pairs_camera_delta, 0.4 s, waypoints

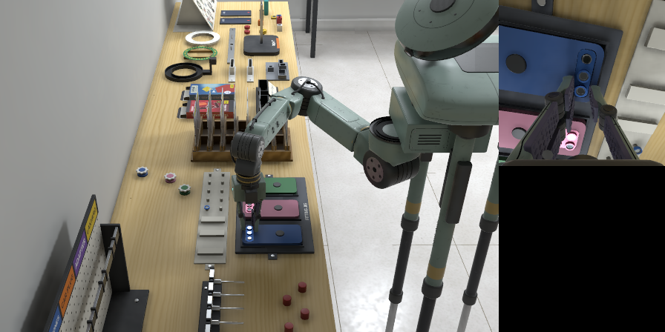R -1 155 1709, 1 83 56, -98 10 -14, 19. Base. Camera 1120, -1 -83 -55

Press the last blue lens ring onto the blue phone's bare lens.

position x=-46 y=-43 z=+19 rotation rx=+0.1 ry=+9.4 rz=+6.4 | base forward=+0 left=+0 turn_left=+0.0
